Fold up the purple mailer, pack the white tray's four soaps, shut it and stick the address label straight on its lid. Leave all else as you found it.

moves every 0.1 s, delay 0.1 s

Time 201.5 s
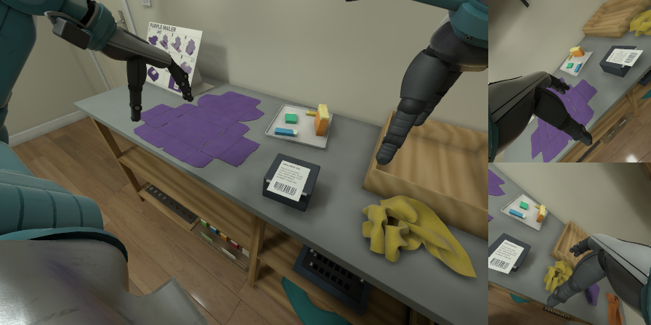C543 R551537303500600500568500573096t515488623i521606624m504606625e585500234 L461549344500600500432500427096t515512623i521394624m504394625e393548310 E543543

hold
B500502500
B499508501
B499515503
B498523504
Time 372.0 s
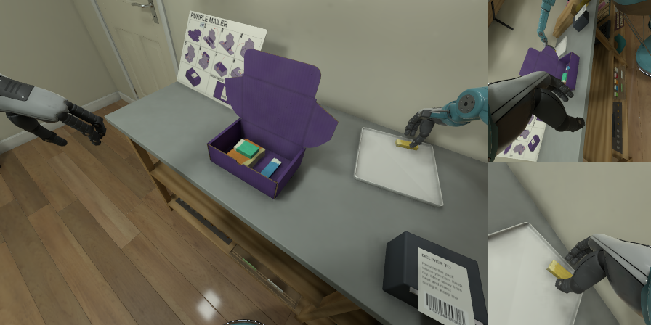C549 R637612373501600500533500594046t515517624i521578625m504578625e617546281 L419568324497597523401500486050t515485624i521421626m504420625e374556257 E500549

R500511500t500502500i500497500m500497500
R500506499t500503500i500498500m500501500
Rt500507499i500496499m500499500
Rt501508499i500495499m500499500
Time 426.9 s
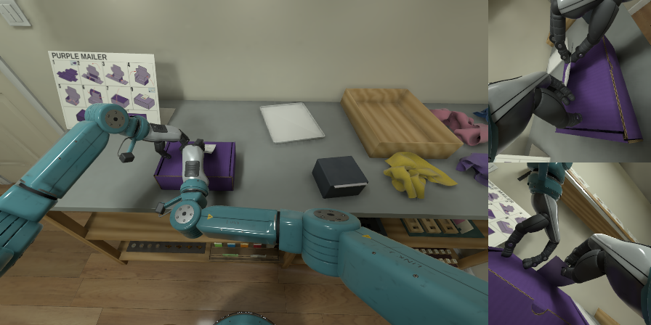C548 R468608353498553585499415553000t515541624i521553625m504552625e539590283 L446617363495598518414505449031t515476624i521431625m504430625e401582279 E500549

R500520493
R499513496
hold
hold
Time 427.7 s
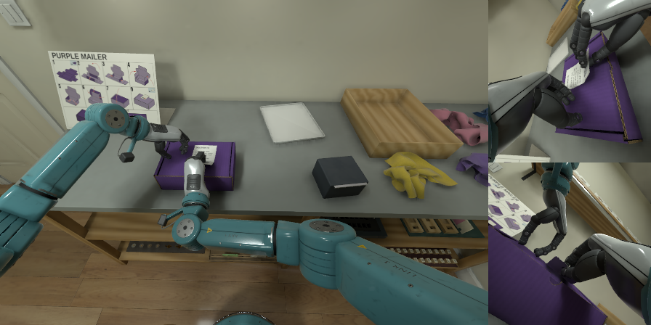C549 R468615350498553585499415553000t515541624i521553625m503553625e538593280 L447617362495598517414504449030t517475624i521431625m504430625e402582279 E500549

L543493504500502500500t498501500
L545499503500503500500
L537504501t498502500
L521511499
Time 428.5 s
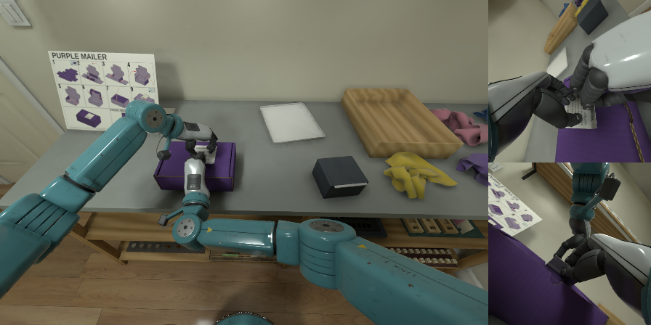C549 R468616350498553585499415553000t515540625i521552625m504552625e538593280 L469617363496598518413505452031t515476624i521431625m504430625e413584285 E500549

R500495501t500501499i500501500m500501500
R500496502t500501499i500501500m500501500
R500496501t500499499i500504500m500504500 Lt501500500
Rt500494499i500508501m500509501
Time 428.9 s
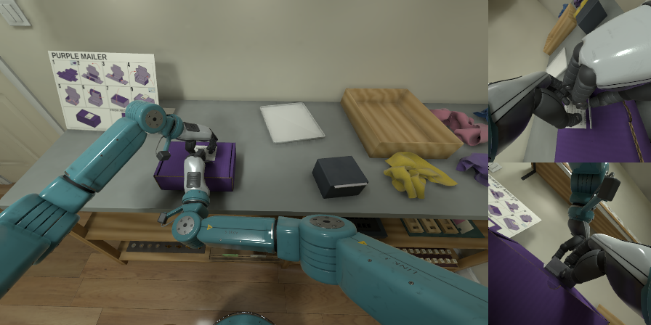C549 R468614351498553585499415553002t515536625i521554625m504554625e538592281 L468617363496598518412505453030t514476624i521431625m504430625e413584285 E500549

Rt500495498
Rt500496498 Lt502500501
hold
hold
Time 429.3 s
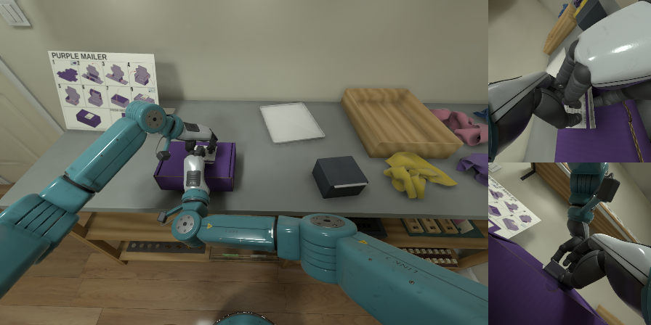C549 R468613351498553585499415553018t515529624i521561626m503562626e538591281 L468617363496598518412505453030t514476624i521431625m504430625e413584285 E500549

Rt500502500 L499505500
Rt499503500
Rt499504500
hold
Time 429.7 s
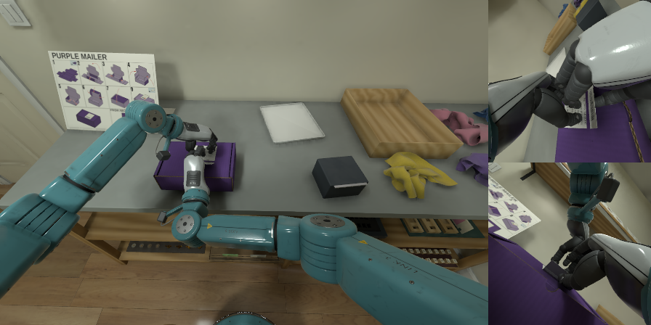C548 R468613351498553585499415553019t515528624i521562626m503563626e538591281 L468617363496598518412505453030t515475625i521431625m504430625e413584286 E500549

R500500499t500504500 Lt502501500
R500500498
R500500496
R500500495
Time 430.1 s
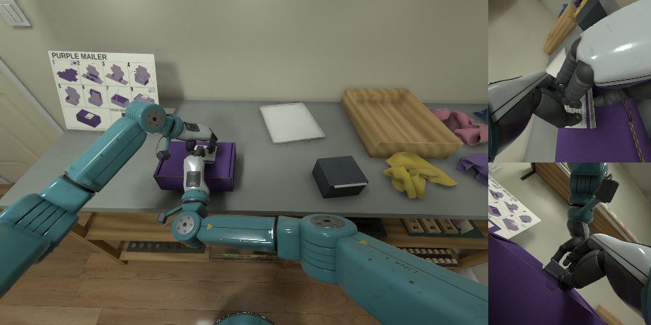C549 R468613351498553585499415553017t515530624i521562626m503563626e539592281 L468617363496598518412505453030t515475624i521431625m504430625e413584285 E500549

R499500495t500504499
R499499495
R499499494
R499499494
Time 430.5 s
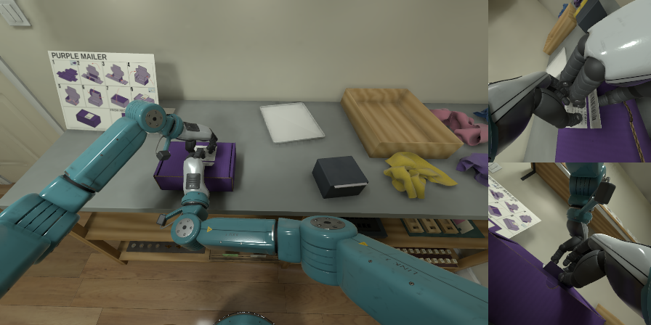C549 R468613349498553585499415553017t515530625i521562626m503563626e539592281 L468617363496598518412505453031t516476624i521431625m504430625e413583285 E500549

R499499494t499505499 L499505500
R500500496t500499500
R500501497
R500501496
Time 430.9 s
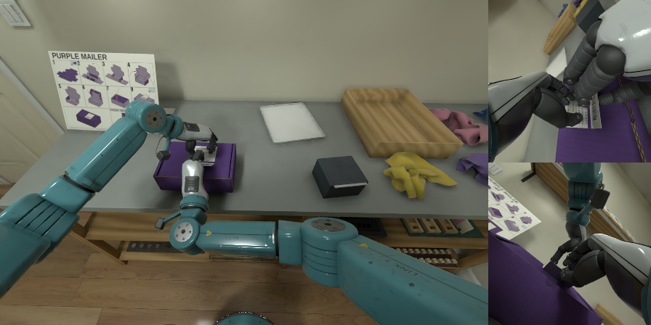C548 R467613347498553585499415553013t515534624i521562626m503563626e539593280 L468617363496598518412505453031t516476624i521431625m504430625e413584286 E500549

R500501495 Lt499500500
R500500493
R500500491
R500501490
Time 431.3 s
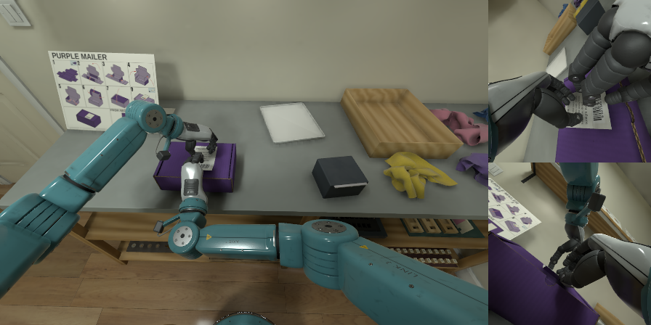C548 R467613344498553585499415553015t515532624i521562626m503563626e540594280 L468617363496598518412505453031t516476624i521431625m504430625e413584286 E500549

R500501493
hold
R500500500
Lt499499500
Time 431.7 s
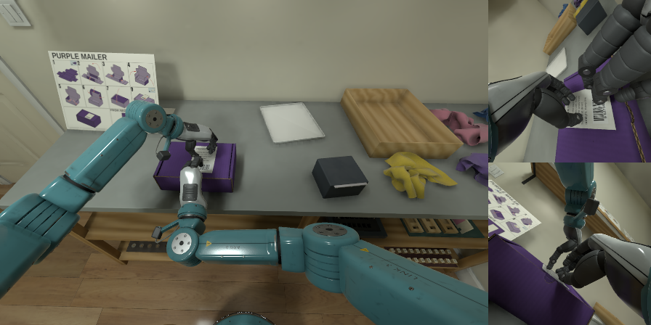C548 R467613341498553585499415553015t515532624i521562626m503563626e540595279 L468617363496598518412505452031t516476624i521431625m504430625e413584286 E500549

hold
R503500501499500500500 L499504501
R518497501497502500500 L500498506
R536493502494503500500t500498500i500502499m501501499 L501493511500502500500
R546492504493504500500 L502498511
R548491505493504500500t500497501i500503500m500502500 L501507507
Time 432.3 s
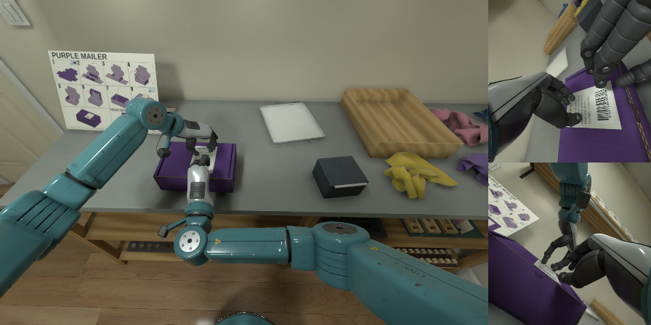C549 R475612341500557582500418557016t515532624i521562626m504563626e548596280 L469616365496598517412505453030t515475624i521431625m504430625e414582287 E500549

R549490510494502500500t500494500i500506500m500506500 L500509503
R551490515495501500500t500497500i500504500m500504500e549493506 L499504500t500501500
R553491519496501500500t500492500i500508500m500508500e549489506 L499498494
R549491519496501500500t500493500i500507500m500507500e545488503 L499493487
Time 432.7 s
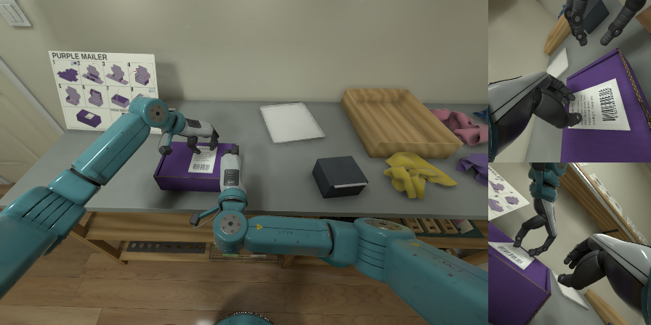C548 R496608345502564577502423564026t515527624i521567625m504567625e567596282 L469617367496598518411505454030t515475624i521431625m504430625e416582288 E500549

R531494511 L499492479
L499495473
R500500500 L498500471
L498502473
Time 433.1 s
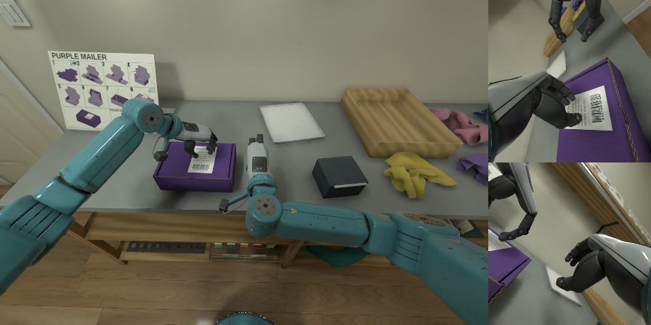C549 R509606350503567574503426567039t515520624i521574625m504574625e580592283 L469614359496598518411505454031t515476624i521431625m504430625e410584284 E500549

L499508481
L500512490
L500510497
hold
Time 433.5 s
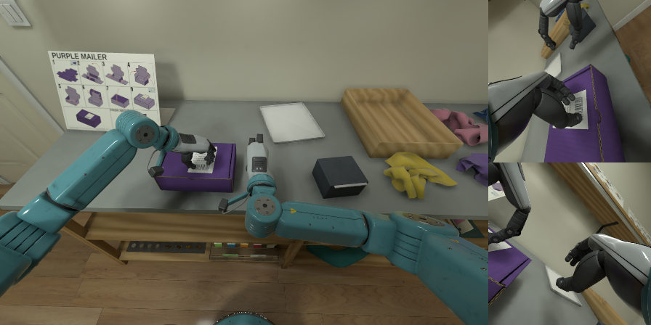C549 R509606350503567574503426567039t515520624i521574625m504574625e580592283 L468617351496598518411505454031t515476624i521431625m504430625e406587278 E500549

hold
Lt502500501
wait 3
Lt502501500
hold
L499497500
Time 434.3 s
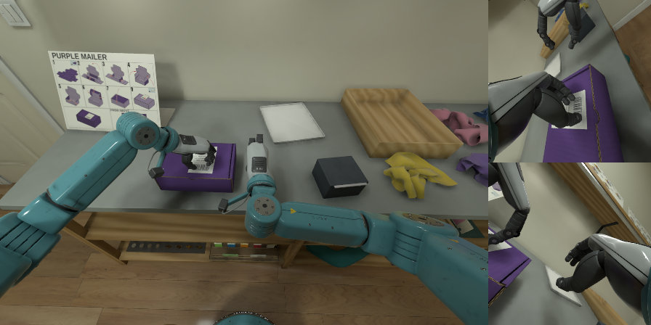C548 R509606350503567574503426567039t515520624i521574625m504574625e579592283 L468617351496598518411505454030t514475624i521431625m504430625e406587278 E500549

L498484500t503501500
L488474500t501503500i500497500m500498500
L472475498t499502500
R500500500 L458480498t499504500i500495500m500496500
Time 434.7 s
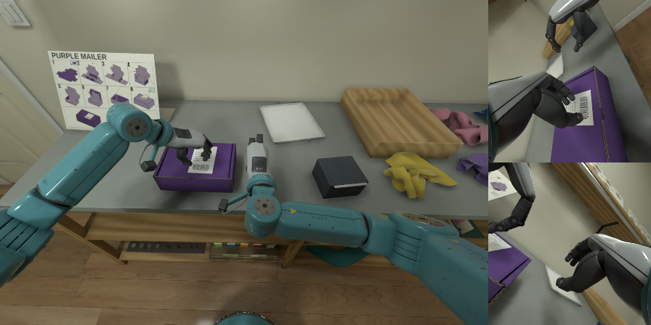C549 R509606350503567574503426567039t515520624i521574625m504574625e579592283 L465610350496598518411505454033t516477624i521430625m504429625e404585279 E500549

L450483498t499503500
L449483497t499505500i500496500m500495500
L449483497i500497500
L448483497t500505500i500496500m500496500
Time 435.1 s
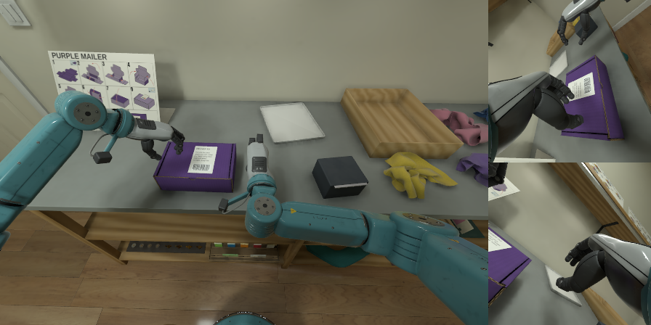C549 R509606350503567574503426567039t515520624i521574625m504574625e580592283 L444603349496598518411505454042t515481624i521425625m504425625e393579273 E500549

L448484497t500504500i500496500m500497500
L459487498
L480494499i500499500
L495499500500500500500
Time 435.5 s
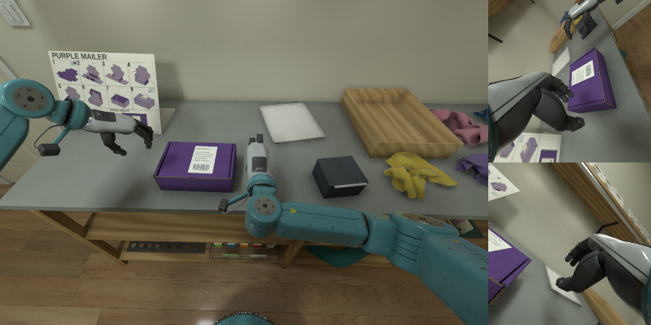C549 R509606350503567574503425567039t515520624i521574625m504574625e580592283 L426597348496598518411505454050t515485624i521421625m504421625e385573268 E500549

hold
hold
hold
L501500500
hold
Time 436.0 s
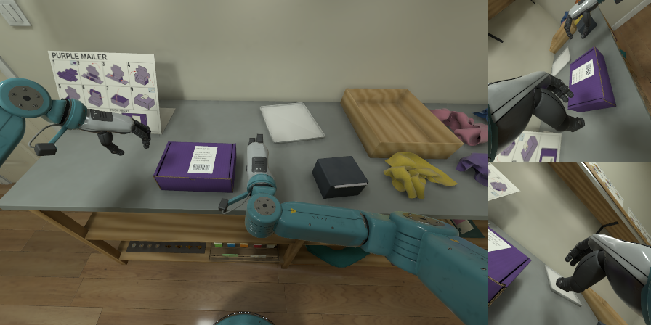C549 R509606350503567574503426567039t515520624i521574625m504574625e580592283 L425597348497598518411505454050t515486624i521421625m504421625e384573267 E500549

hold
hold
hold
hold
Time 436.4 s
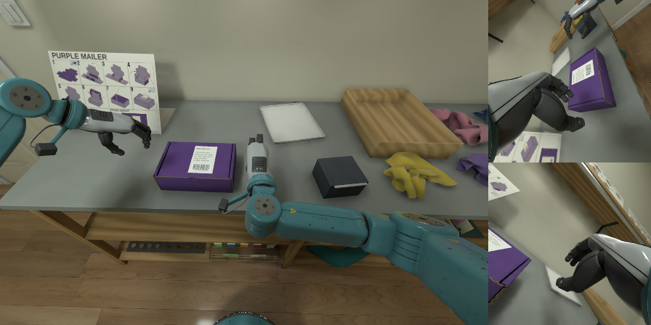C549 R509606350503567574503426567039t515520624i521574625m504574625e580592283 L426597348496598518411505454050t515486624i521421625m504421625e384573267 E500549

hold
hold
hold
hold
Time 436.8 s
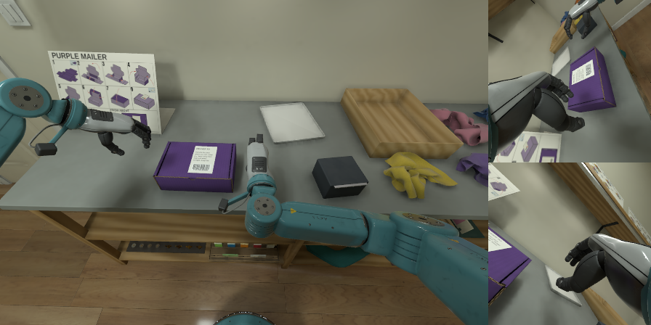C549 R509606350503567574503426567039t515520624i521574625m504574625e580592283 L426597348497598518411505454050t515486624i521421625m504421625e384573267 E500549

done
